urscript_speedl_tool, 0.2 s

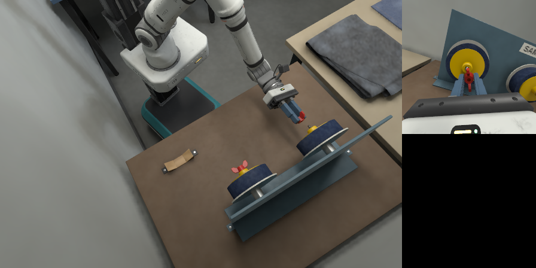R 228 762 346, 50 4 -86, -78 -42 -47, 22. Camera 1729, -11 92 37, 99 12 0

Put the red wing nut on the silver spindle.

speedl(in_tool([0.017, -0.009, 0.059, 0.00, 0.05, 0.01]), a=5)
rq_move(254)
